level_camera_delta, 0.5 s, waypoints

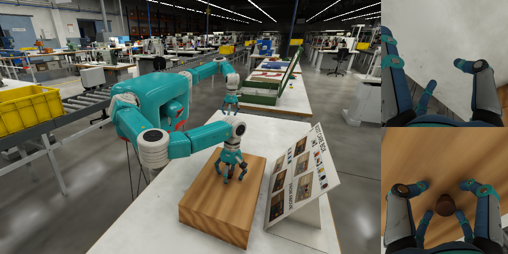R 153 514 626, 1 100 -1, -89 2 46, 69, tips 0 -43 122, 42 0 122, 0 39 122, -41 0 122. L 246 462 1158, 1 100 0, 96 -1 -28, 47, tips 0 30 123, 96 0 109, 0 -30 123, -96 0 108. Base. Camera 616, 0 43 90, 100 1 0

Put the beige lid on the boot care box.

R500501500500500500508t500503501i498500501m500510500r502500501 L500500500501500500499t500500500i500500499m500500500r500500500 B500500500
